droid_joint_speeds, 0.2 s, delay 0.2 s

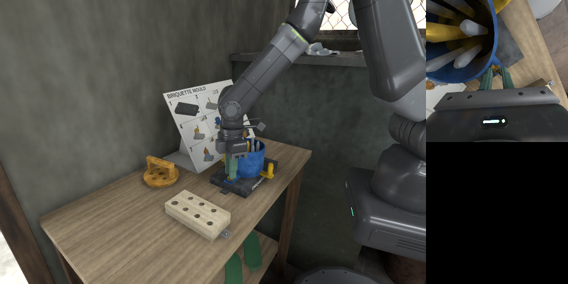R joints -16 43 98 0 39 153, 509 56 57, 0 0 -100, -68 73 0, 20. Torso joints 443. Camera 332 614 418, 36 -84 -41, -92 -39 0

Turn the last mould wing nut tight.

[0.00, 0.00, 0.00, 0.00, 0.00, 0.00, 0.68, 0.000]
